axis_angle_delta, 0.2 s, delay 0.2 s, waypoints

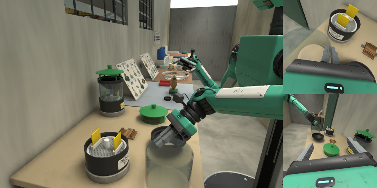R 439 -223 1112, 42 91 -7, 84 -36 40, 110. L 569 388 957, 72 25 -65, 33 -94 0, 7. Base. Camera 567 873 1290, 12 -94 -32, -99 -12 -1

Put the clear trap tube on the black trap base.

right position: -0.1 0.0 0.0; rotation: 0.25 -0.97 -0.04 0.1
left position: 0.0 0.0 3.6; rotation: 0.47 0.88 -0.05 0.4; gripper: 0.0
base: 0.0 0.0 0.0
